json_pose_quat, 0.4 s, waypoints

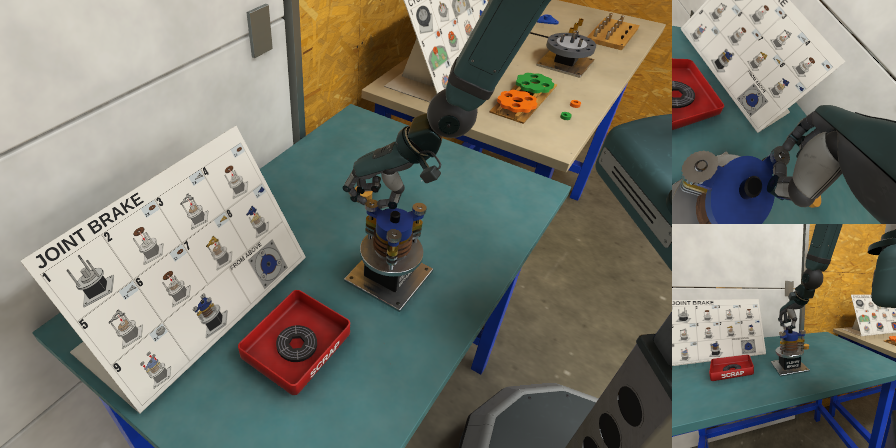R 248 510 156, -4 1 -100, 42 91 0, 9, tips 16 30 108, 18 63 108, 7 45 63. Base. Camera -464 643 790, 73 -7 -69, -10 -100 0
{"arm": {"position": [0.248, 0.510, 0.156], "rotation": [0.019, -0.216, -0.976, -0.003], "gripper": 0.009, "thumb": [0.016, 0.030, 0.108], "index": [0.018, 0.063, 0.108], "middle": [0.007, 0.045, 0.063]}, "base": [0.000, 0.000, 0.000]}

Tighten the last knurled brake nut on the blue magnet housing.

{"arm": {"position": [0.247, 0.510, 0.155], "rotation": [0.015, -0.213, -0.977, -0.004], "gripper": 0.016, "thumb": [0.015, 0.024, 0.108], "index": [0.017, 0.067, 0.108]}}
